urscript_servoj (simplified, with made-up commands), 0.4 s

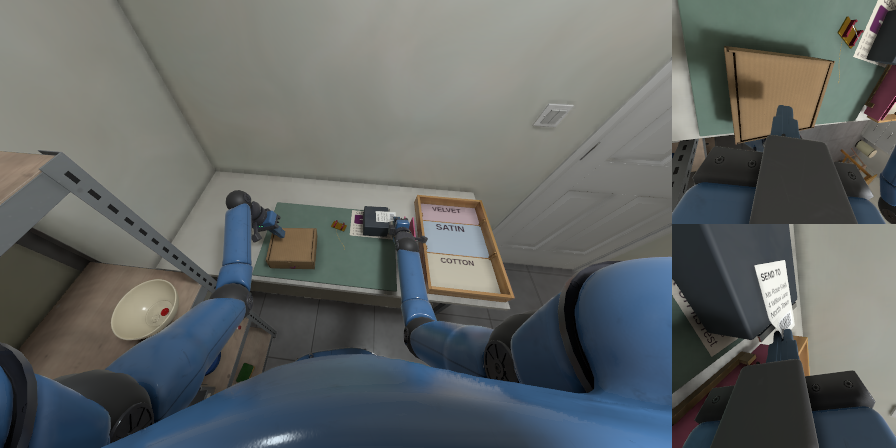R joints 14 7 72 5 -17 -96, 650 -346 92, 87 -18 -46, 45 -8 89, 1. L joints 3 28 70 25 -99 -10, 600 148 150, -1 -42 -91, -19 -89 42, 0. Torso joints 740. Base. Head -7 55. Camera 101 -8 896, 57 -7 -82, -12 -99 0
right: servoj([0.2360, 0.1248, 1.2637, 0.0927, -0.2988, -1.6840])
right: rq_move(251)
left: servoj([0.0512, 0.4902, 1.2284, 0.4425, -1.7348, -0.1759])
left: rq_move(255)
set_torso([0.740])
set_base([0.000, 0.000, 0.0000])
set_head([-0.1207, 0.9594])

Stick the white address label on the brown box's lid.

right: servoj([0.2365, 0.1210, 1.2747, 0.0909, -0.3132, -1.6844])
right: rq_move(254)
left: servoj([0.0496, 0.4885, 1.2349, 0.4428, -1.7383, -0.1724])
left: rq_move(247)
set_base([0.000, 0.000, 0.0004])
set_head([-0.1196, 0.9595])
